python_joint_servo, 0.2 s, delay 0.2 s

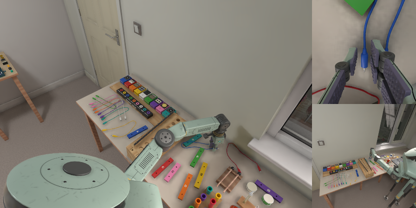R joints 25 97 108 44 72 83 -166, 704 -503 24, 0 0 -100, 99 15 0, 22. Torso joints 573. Base. Camera -33 -193 1108, 71 5 -70, 7 -100 -1
arm.servo_j([0.442, 1.693, 1.884, 0.772, 1.254, 1.441, -2.893])
arm.gripper.move(0.022)
torso.move(0.573)
base.move(0.000, 0.000, 0.000)

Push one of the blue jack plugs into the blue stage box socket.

arm.servo_j([0.446, 1.675, 1.890, 0.764, 1.261, 1.427, -2.890])
